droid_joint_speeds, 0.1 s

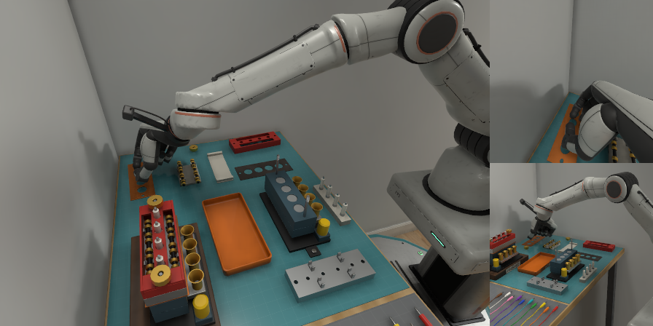R joints 3 45 71 -62 44 107, 896 -138 20, 49 10 -87, 22 -98 0, 2, tips 25 49 155, 26 84 157, 9 61 105, -14 57 94, -31 56 85. Torso joints 415. Base. Camera 713 452 462, -13 -80 -59, -99 15 1

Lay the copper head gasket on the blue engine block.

[0.00, 0.04, 0.06, -0.09, -0.08, 0.16, 0.98, 0.000, 0.000, 0.000, 0.000, 0.000, 0.000, 0.000, 0.000, 0.000, 0.000, 0.000, 0.000, 0.000, 0.000, 0.000, 0.001, 0.000, 0.000, 0.00]
